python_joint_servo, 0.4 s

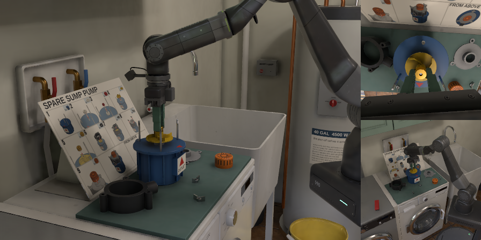R joints 16 45 65 0 70 13, 611 -224 176, 0 0 -100, -49 -87 0, 23. Torso joints 503. Camera 855 976 530, -24 -93 -27, -97 25 -1
arm.servo_j([0.277, 0.786, 1.138, 0.002, 1.215, 0.233])
arm.gripper.move(0.023)
torso.move(0.503)

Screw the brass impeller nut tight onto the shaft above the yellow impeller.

arm.servo_j([0.276, 0.787, 1.136, 0.001, 1.216, 1.145])
arm.gripper.move(0.000)
